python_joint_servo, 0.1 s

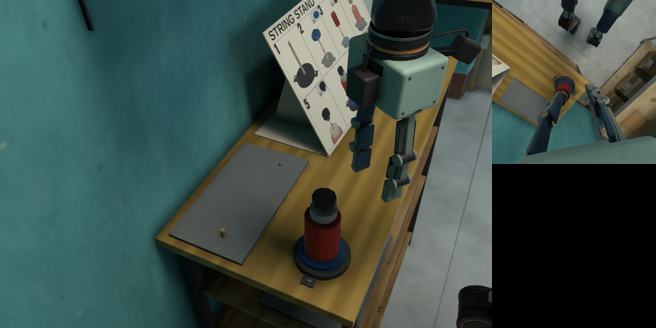R joints -40 9 -29 115 5 57 146, 418 90 230, 1 0 -100, -68 73 -1, 55. Torso joints 360. Camera 413 554 643, 29 -70 -66, -95 -31 -9
arm.servo_j([-0.704, 0.149, -0.512, 2.001, 0.079, 1.001, 2.550])
arm.gripper.move(0.055)
torso.move(0.360)

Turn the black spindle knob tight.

arm.servo_j([-0.730, 0.097, -0.502, 2.045, 0.049, 1.011, 2.599])
